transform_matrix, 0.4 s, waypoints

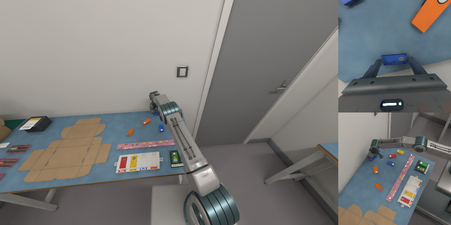R 774 212 20, 21 -3 -98, 17 99 1, 81. Base. Camera 7 146 734, 73 -4 -68, -5 -100 0
matrix: -0.963 0.171 0.206 0.774 0.168 0.985 -0.029 0.212 -0.208 0.007 -0.978 0.020; gripper: 0.081
base: 0.000 0.000 0.000

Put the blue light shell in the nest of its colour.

matrix: -0.964 0.170 0.206 0.774 0.167 0.985 -0.029 0.212 -0.208 0.006 -0.978 0.015
